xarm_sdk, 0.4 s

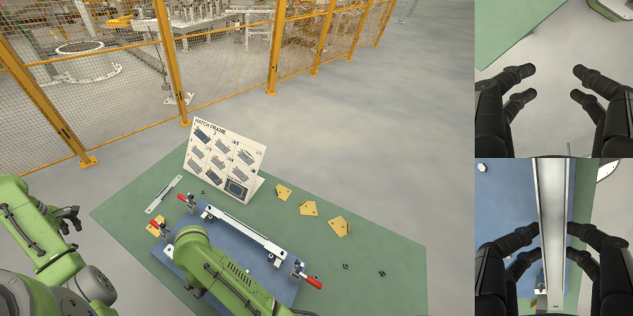R 276 119 968, -1 -1 -100, -87 49 0, 26, tips 19 -22 146, 18 21 145, -18 21 145, -18 -22 145. L 336 552 1060, 0 -1 -100, -91 -41 0, 45, tips 18 31 146, 18 -30 146, -18 -31 146, -18 31 146. Base. Camera 114 8 1673, 71 4 -70, 6 -100 0
right.set_servo_cartesian([276.3, 118.7, 968.4, 179.8, -0.4, -119.7])
right.set_gripper_position(177)
right.move_thumb(18.8, -21.6, 145.6)
right.move_index(18.4, 20.7, 145.4)
right.move_middle(-18.4, 20.7, 145.3)
right.move_ring(-18.4, -21.6, 145.4)
left.set_servo_cartesian([336.0, 551.9, 1059.7, 179.8, -0.3, -65.9])
left.set_gripper_position(304)
left.move_thumb(18.3, 30.6, 146.4)
left.move_index(18.4, -30.4, 146.3)
left.move_middle(-18.4, -30.9, 146.3)
left.move_ring(-18.4, 31.1, 146.5)
base.move(0.0, 0.0, 0.0)

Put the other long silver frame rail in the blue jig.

right.set_servo_cartesian([277.2, 117.1, 962.3, 179.5, -0.1, -119.7])
right.set_gripper_position(79)
right.move_thumb(18.7, -6.8, 140.4)
right.move_index(18.4, -1.6, 136.3)
right.move_middle(-18.4, -0.4, 137.1)
right.move_ring(-18.4, 0.1, 137.2)
left.set_servo_cartesian([336.0, 551.8, 1059.8, 179.8, -0.3, -65.9])
left.set_gripper_position(306)
left.move_thumb(18.3, 30.8, 146.4)
left.move_index(18.4, -30.1, 146.2)
left.move_middle(-18.4, -31.1, 146.3)
left.move_ring(-18.4, 30.9, 146.5)
base.move(-0.1, 0.0, 0.0)
